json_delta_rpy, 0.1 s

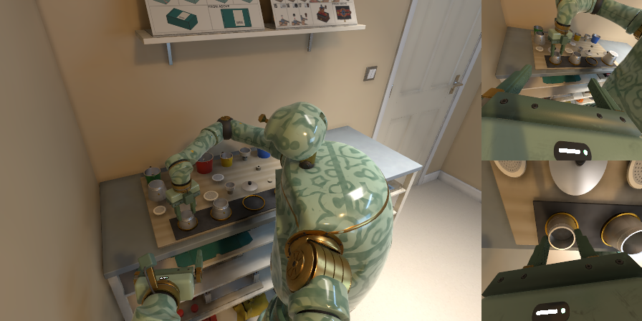R 472 -133 934, -1 0 -100, -70 -72 1, 49. L 400 181 1090, 16 -94 -32, -98 -17 2, 110. Base. Camera 202 594 1637, 8 -84 -53, -100 -10 0

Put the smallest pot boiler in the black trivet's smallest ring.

{"right": {"position": {"x": -0.7, "y": 0.5, "z": -0.5}, "grip": 0.58}}
